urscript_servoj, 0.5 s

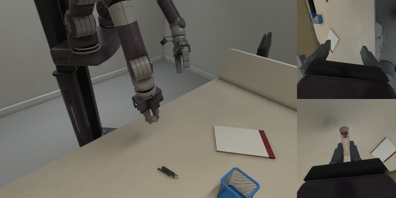R joints 43 37 28 90 25 29 -18, 382 -430 145, 13 16 -98, 72 66 20, 23. L joints -21 32 43 70 76 33 -26, 499 -110 201, 16 -63 -76, -26 72 -65, 94. Torso joints 758. Camera 450 -977 604, -12 82 -56, 99 12 -3
servoj([0.7566, 0.6466, 0.4804, 1.5690, 0.4356, 0.5047, -0.3168]) # right
rq_move(192) # right
servoj([-0.3716, 0.5618, 0.7506, 1.2135, 1.3309, 0.5806, -0.4590]) # left
rq_move(0) # left
set_torso([0.758])

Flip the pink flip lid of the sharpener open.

servoj([0.7311, 0.5723, 0.5854, 1.6287, 0.9357, 0.5287, -0.2366]) # right
rq_move(254) # right
servoj([-0.4396, 0.7394, 0.6360, 1.0289, 1.1251, 0.5426, -0.5510]) # left
